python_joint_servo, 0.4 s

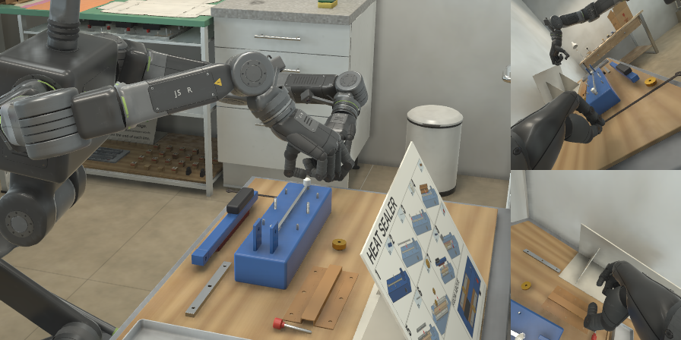R joints 128 55 -106 86 88 -64 42, 627 -318 232, 3 15 -99, 99 -12 1, 21, tips 17 20 106, 17 69 108, 6 43 74, -10 41 66, -21 39 60. L joints 81 26 -57 49 120 -87 -82, 603 118 69, -6 -37 -93, 15 91 -38, 0, tips 13 -42 124, 24 -48 125, 6 -53 125, -10 -42 60, -22 -41 54. Torso joints 173. Base. Camera 736 -1506 753, -16 91 -39, 98 17 -1
right.servo_j([2.232, 0.957, -1.845, 1.496, 1.528, -1.110, 0.741])
right.gripper.move(0.021)
right.move_thumb(0.017, 0.020, 0.106)
right.move_index(0.017, 0.069, 0.108)
right.move_middle(0.006, 0.043, 0.074)
right.move_ring(-0.010, 0.041, 0.066)
right.move_little(-0.021, 0.039, 0.060)
left.servo_j([1.408, 0.457, -1.001, 0.855, 2.092, -1.513, -1.424])
left.gripper.move(0.000)
left.move_thumb(0.013, -0.042, 0.124)
left.move_index(0.024, -0.048, 0.125)
left.move_middle(0.006, -0.053, 0.125)
left.move_ring(-0.010, -0.042, 0.060)
left.move_little(-0.022, -0.041, 0.054)
torso.move(0.173)
base.move(0.000, 0.000, 0.000)

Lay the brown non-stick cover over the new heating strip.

right.servo_j([2.139, 0.982, -1.857, 1.498, 1.464, -1.014, 0.786])
right.gripper.move(0.018)
right.move_thumb(0.017, 0.024, 0.106)
right.move_index(0.016, 0.069, 0.108)
right.move_middle(0.007, 0.043, 0.074)
right.move_ring(-0.010, 0.040, 0.066)
right.move_little(-0.021, 0.039, 0.059)
left.servo_j([1.410, 0.460, -1.000, 0.859, 2.093, -1.513, -1.421])
left.move_thumb(0.014, -0.046, 0.123)
left.move_index(0.024, -0.049, 0.125)
left.move_middle(0.006, -0.052, 0.124)
left.move_ring(-0.010, -0.041, 0.059)
left.move_little(-0.021, -0.041, 0.054)
